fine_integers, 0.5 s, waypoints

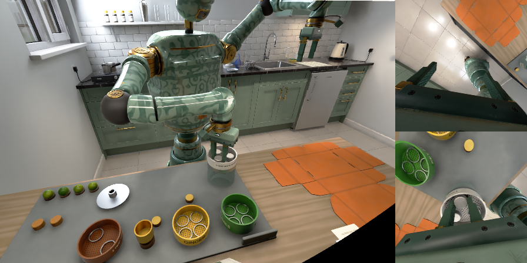R 441 -181 960, 0 0 -100, -94 -33 0, 29. L 424 392 1232, 0 0 -100, 0 -100 0, 110. Base. Camera 781 -557 1366, -66 55 -51, 64 77 -2
44127,-18073,95992,-25649,18104,9,2892,42414,39231,123170,-31386,-14,-22,11000,0,0,0

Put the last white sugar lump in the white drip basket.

44104,-18047,94787,-25598,18059,-91,3392,42405,39247,123174,-31388,-14,-24,11000,4,7,1
